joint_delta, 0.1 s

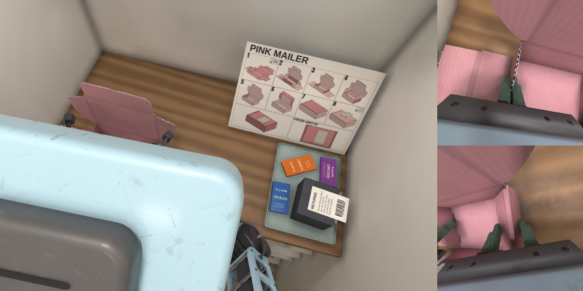R joints 42 6 -52 90 23 -85 64, 463 17 47, 32 20 -92, -13 -96 -26, 39. L joints 26 17 -20 94 18 -76 8, 524 222 22, 49 -10 -87, -21 -98 0, 2. Torso joints 519. Base. Camera 117 -156 915, 44 -4 -90, 5 -100 6

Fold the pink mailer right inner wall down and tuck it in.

R506489472493453477520497 L501500499499506499496501 B500500500
